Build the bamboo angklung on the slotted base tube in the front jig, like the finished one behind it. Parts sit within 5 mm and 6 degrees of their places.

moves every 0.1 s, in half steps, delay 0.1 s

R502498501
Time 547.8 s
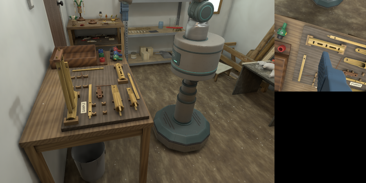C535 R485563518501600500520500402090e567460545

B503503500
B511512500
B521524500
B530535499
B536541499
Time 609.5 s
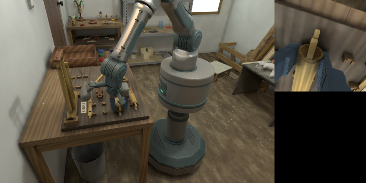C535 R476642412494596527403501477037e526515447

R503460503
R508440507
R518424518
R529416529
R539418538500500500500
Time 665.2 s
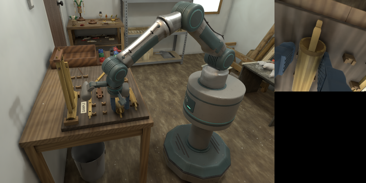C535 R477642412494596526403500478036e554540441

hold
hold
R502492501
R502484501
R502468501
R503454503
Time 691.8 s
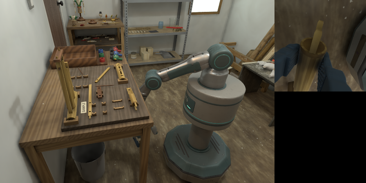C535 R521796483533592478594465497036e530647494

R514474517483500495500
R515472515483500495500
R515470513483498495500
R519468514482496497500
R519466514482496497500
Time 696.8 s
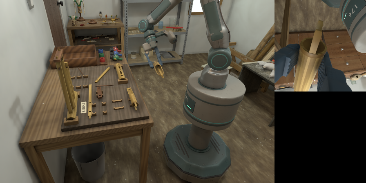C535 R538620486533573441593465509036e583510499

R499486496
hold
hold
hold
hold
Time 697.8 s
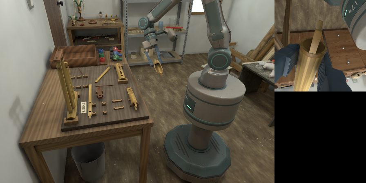C535 R537617485532573440593465507036e584509498

hold
hold
hold
hold
R501498496500502500500
R500496494500506500500
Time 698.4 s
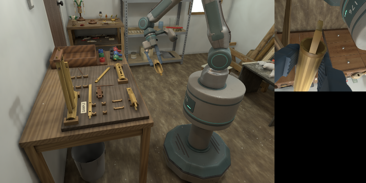C535 R537617485532573440593465507036e584509498

R499494489499510502500
R498492485501514502500
R496490478501518502500
R493488473501524502500
R490486470501528504500
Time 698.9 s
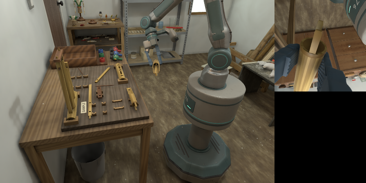C535 R536616482525574438594466497036e588508497

R489484468501532504500
R488484463503536505500
R486484463503536505500
R486484463503536505500
R486486463501536504500
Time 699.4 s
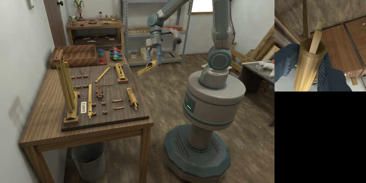C535 R532613472502577436589469466036e602503491

R486488461501536502500
R486490463503536503500
R486490463503536505500
R487490465503536505500
R487492465503536503500
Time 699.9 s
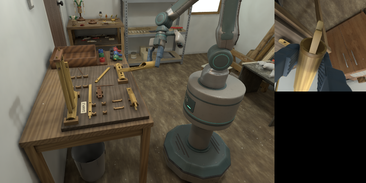C535 R528611464481578441575473440036e613502486

R485492465505536504500
R485492465505536504500
R485492466503536503500
R485494466501536502500
R483496466503536503500
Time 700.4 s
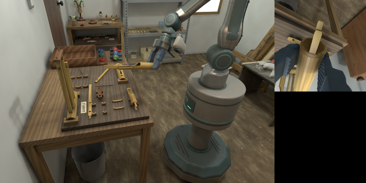C535 R524610455462580454552477417036e624501485

R483498466504536501500
R480498467504536501500
R483496472502532501500
R486496477502526501500
R487496480502522501500
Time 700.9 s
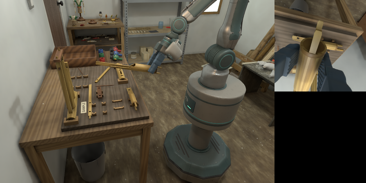C535 R518610446449582473521482404036e624501486

R487498480500522500500
R487498480500522500500
R485500479502522501500
R483500479502526501500
R478502475502532501500
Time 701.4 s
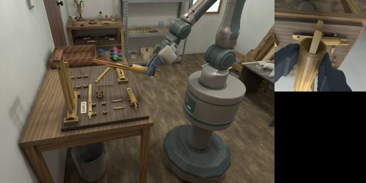C535 R515611441445582484504483402036e619501484

R473502471504536501500
R470502468504536499500
R470504466502536499500
R470506468502538499500
R470506468502536499500
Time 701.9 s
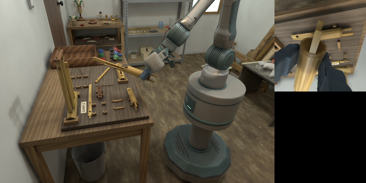C535 R508612433445583504474487404036e607503475

R468508468502536499500
R468510468501536498500
R468510468501536496500
R467512470501536496500
R465514469501536496500
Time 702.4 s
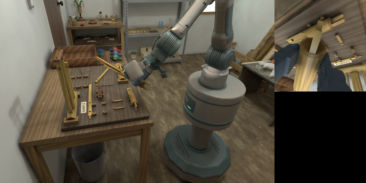C535 R498615423453585525440491420036e588511457

R463518469501534498500
R463520470499534498500
R463522470499534496500
R464524473497534495500
R466528473497532497500
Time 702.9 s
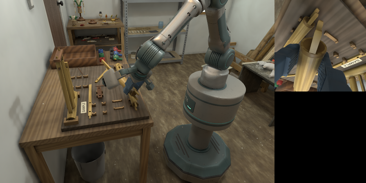C535 R489620415466586537419493441036e576521446

R469528478497530497500
R472528481495526496500
R475528485495524496500
R481526488495520496500
R486524492495516496500
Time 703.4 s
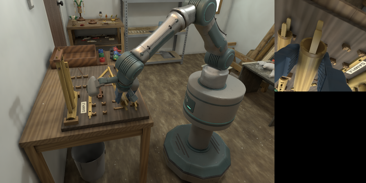C535 R481628409480589542406496465036e562535437

R491520495494512498500
R496514499496508499500
R498510499496506499500
R498506499
R499502502498502499500
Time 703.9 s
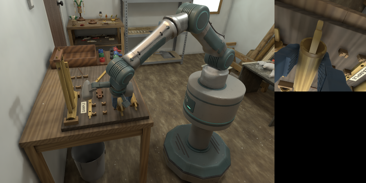C535 R478634407487591540403497476036e557541435

R501498502500502500500
hold
hold
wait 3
R501496504
hold
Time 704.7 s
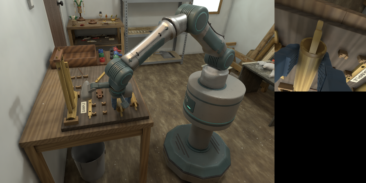C535 R478635407488591540403497477036e557541435

R501496504
hold
hold
R501498502501500498500
R501500502499500498500
R501506502496500499500
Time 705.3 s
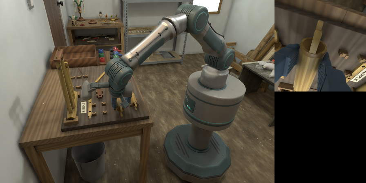C535 R478635408488591540403497477036e556542436

R502510501
R502512501494500498500
R502514501494500498500
R501514502494500498500
R502512501494500498500
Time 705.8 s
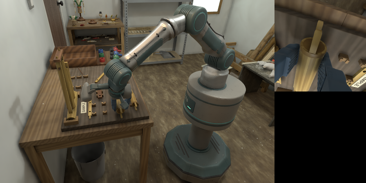C535 R478638408489593536403498477036e556542436

R502508501
R502502501498500499500
hold
R501498502
hold
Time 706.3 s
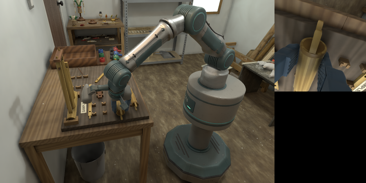C535 R478640407490594533403498477036e555542437

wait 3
R501498502
R501500502
R501502502
R502502501
R502502501
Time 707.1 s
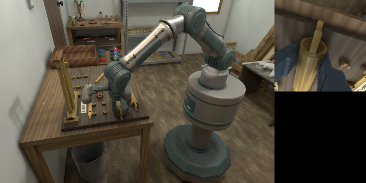C535 R478641407490594534403498477036e555542437

R501502502
R501502502
R501496502
hold
hold
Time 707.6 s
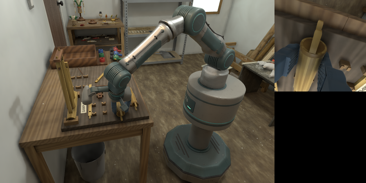C535 R478642407490594534403498477036e555543436

hold
hold
hold
R501498502500500500514
hold
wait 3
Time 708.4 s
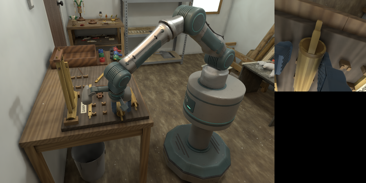C535 R478642407490594534403498477050e555543437

hold
R502492501
R500486500
R498472501
R497458503
R499442512501498502500
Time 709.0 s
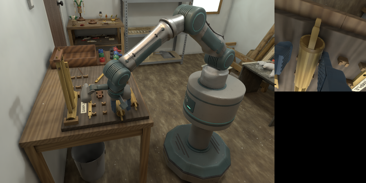C535 R477638407490594534403498477050e555542437

R497434526503496505470
R492440556508496509500
R486456583512496510500
R481476607515498506500
R480488619513500504500
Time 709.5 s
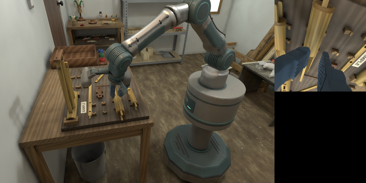C535 R475625420484591539404494474020e559534443

R478502625514502502500
R478506625514504502500
R481514622515504500500
R484518614513504498500
R487522596511502497500
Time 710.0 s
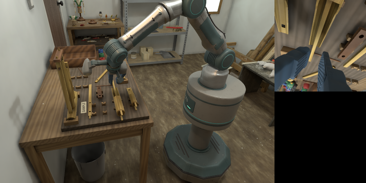C535 R469627452484585550403496475020e557530454

R488524576511502499500
R494518548509502498500
R497512526
R499504510
R501500504502500501500
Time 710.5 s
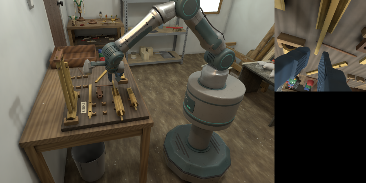C535 R466633466487582555403500477020e553532459

hold
hold
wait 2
R502498499
hold
hold
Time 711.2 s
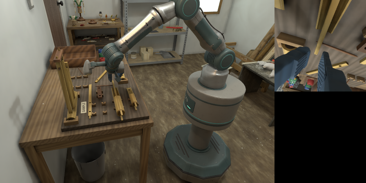C535 R466633466487582556403500477020e553532459

hold
R502506499
R503514497
R506522495
R506524493498500501500
R506524493
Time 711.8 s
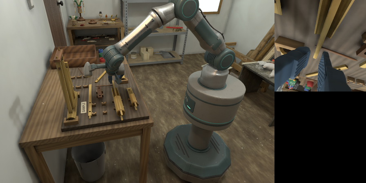C535 R467636465487582556403500477020e552534458

R504520495
R502516499
R504512499
R504508499
R504504499
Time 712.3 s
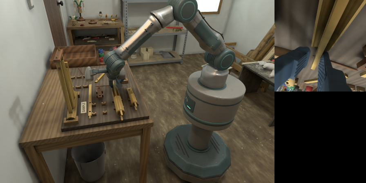C535 R468641464486582555403499477020e550535457

hold
hold
hold
R502498501500500500480
hold
hold
